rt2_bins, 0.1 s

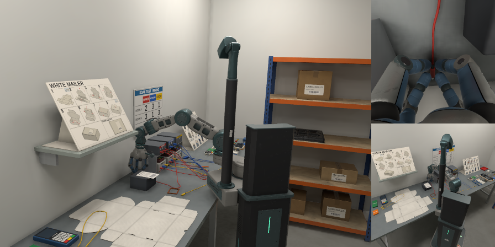R 467 548 39, 8 9 -99, -5 100 8, 18, tips 0 -18 158, 18 0 158, 0 19 157, -18 0 157. Base. Camera -1409 733 731, 95 -25 -20, -25 -97 3

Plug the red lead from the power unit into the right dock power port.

0 128 128 124 127 129 127 227 128 128 128 128 128 128 128 128 128 128 128 128 128 128 128
